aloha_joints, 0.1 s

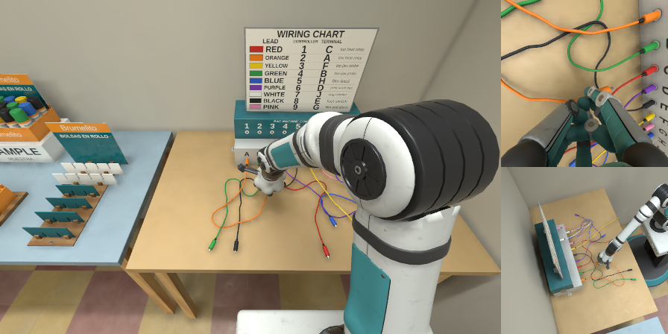R joints -17 15 122 -14 25 102, 564 123 900, 34 -1 -94, 27 -96 11, 16, tips 0 24 106, 13 -5 151, 7 11 150, 5 -10 126, 23 9 79. Torso joints 608. Base. Head 0 45. Camera 23 188 1557, 71 0 -71, 0 -100 0
[-0.289, 0.266, 2.121, -0.253, 0.436, 1.782, 0.10, 0.000, 0.024, 0.106, 0.013, -0.005, 0.151, 0.007, 0.011, 0.150, 0.005, -0.010, 0.126, 0.023, 0.009, 0.079, 0.608, 0.000, 0.000, 0.000, 0.001, 0.785]

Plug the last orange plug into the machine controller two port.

[-0.273, 0.287, 2.016, -0.173, 0.518, 1.673, 0.14, 0.000, 0.028, 0.100, 0.009, 0.000, 0.149, 0.008, 0.004, 0.148, 0.011, -0.016, 0.114, 0.020, 0.007, 0.092, 0.608, 0.000, 0.000, 0.000, 0.001, 0.785]
